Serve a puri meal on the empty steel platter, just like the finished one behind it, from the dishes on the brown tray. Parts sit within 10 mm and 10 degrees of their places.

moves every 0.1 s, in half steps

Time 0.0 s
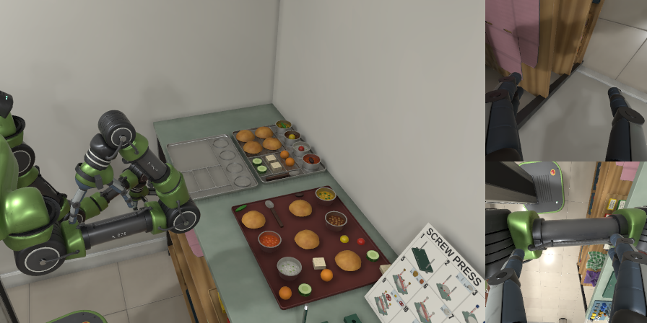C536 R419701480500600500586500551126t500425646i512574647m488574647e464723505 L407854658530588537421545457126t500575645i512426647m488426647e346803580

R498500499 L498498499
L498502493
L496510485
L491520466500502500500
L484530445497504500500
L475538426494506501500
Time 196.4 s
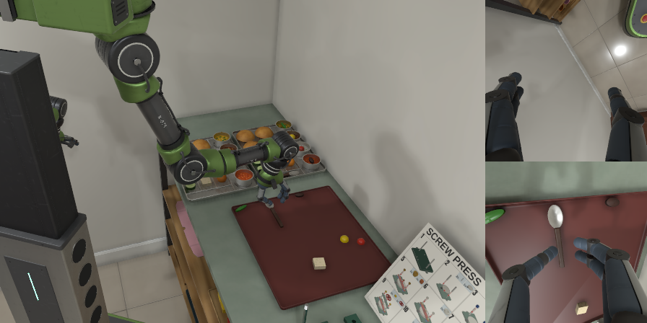C536 R540762565524596513591473532024t500479645i512520646m488520647e469691521 L339761619502593537466536413126t500575645i512426647m488426647e334696528

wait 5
R497498500
hold
hold
hold
R498500499498500503500
R498504499496500509500
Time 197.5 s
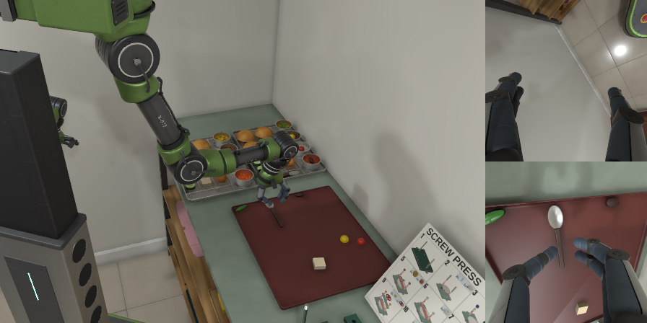C536 R540762565523596513591474532024t500479645i512520646m488520647e469691521 L339761619502593537466536413126t500575645i512426647m488426647e334696528

R500510500491500516500
R502520501487500520500
R503532500486500522500
R503542500486500522500
R500546497
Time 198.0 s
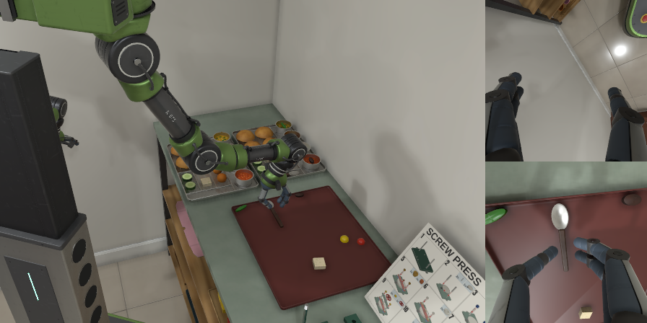C536 R540768565510599504594490533024t500479645i512520646m488520647e480685527 L339761619503593537466536413126t500575645i512426647m488426647e334696528

R498546499
R497536498499500502500
R497524498
hold
hold
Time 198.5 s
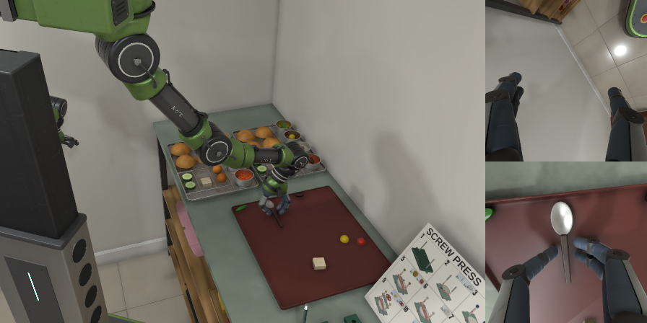C536 R540775565506600502594493534024t500479645i512520646m488520647e486681531 L339761619502593537466536413126t500575645i512426647m488426647e334696527

Rt500500501
hold
hold
Rt500499501
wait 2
Rt500505500i500496500m500494499
hold
Rt500505500m500494500
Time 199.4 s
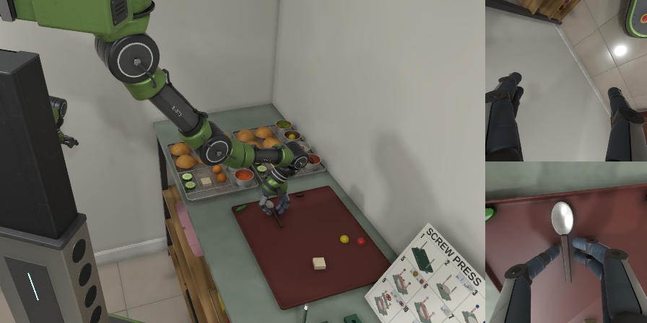C536 R540775565506600502594494534017t500482645i512517646m488517647e486681531 L339761619503593537466536413126t500575645i512426647m488426647e334696528

Rt500505500i500496500m500495500
Rt500504500i500496500m500495500
Rt500504500i500496500m500495500
Rt500499500i500496500m500499500
Rt500501500i500499500m500498499
Rt500504498i500498499m500496498
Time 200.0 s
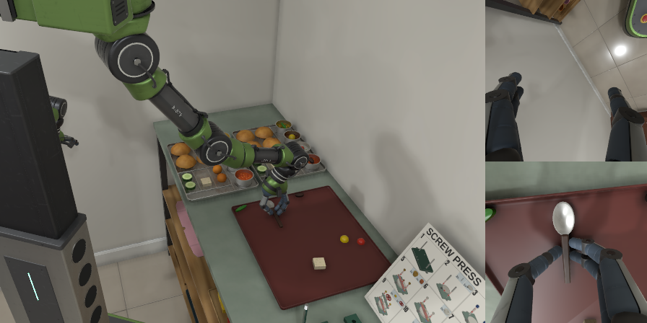C536 R540775565506600502594494534010t500486645i512513647m488512647e486681531 L339761619503593537466536413126t500575645i512426647m488426647e334696528

Rt500506498i500498499m500495498
R498498499502500497500
R498488499505500494500i500497499
R496470499510502487500
R491444498513504480500
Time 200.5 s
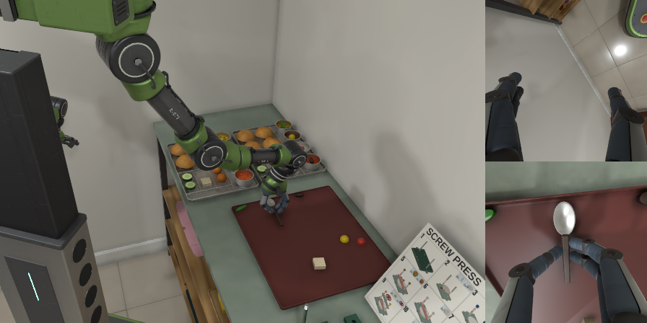C536 R540772566511599505594488533008t500487645i512513646m488512647e482684528 L339761619502593537466536413126t500575645i512426647m488426647e334696528

R474424505518518476500
R448408516522536477500
R422414531520556487500
R400436543512572504500
R390468550501584518500
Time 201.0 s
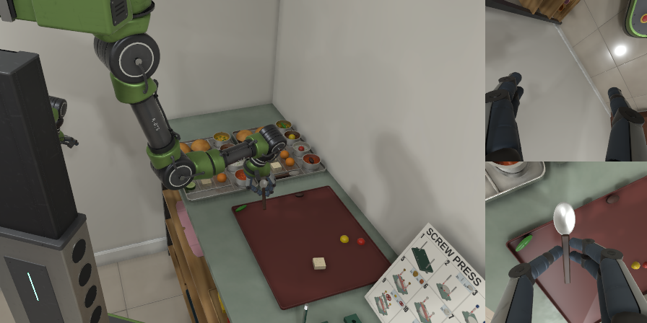C536 R527756571524597510597477497008t500487645i512513646m488512647e461693517 L339761619503593537466536413126t500575645i512426647m488426647e334696528

R386496554490588527500
R383514555485590526500
R381520555490592517500
R375522553492594507500
R373522552497596500500
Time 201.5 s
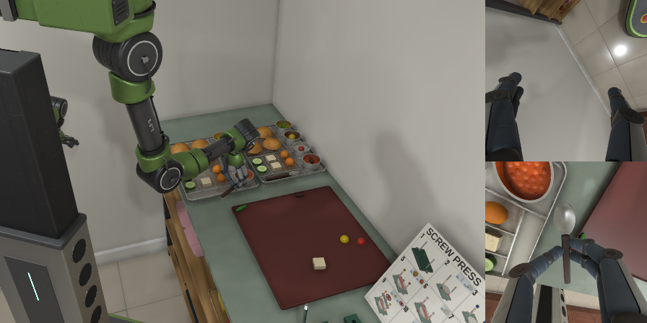C536 R502760583511599490576485436008t500487645i512513646m488512647e451695515 L339761619502593537466536413126t500575645i512426647m488426647e334696528

R383522549497590498500
R399518544500578497500
R422512537500560497500
R446506525501542498500
R468502513500524500500
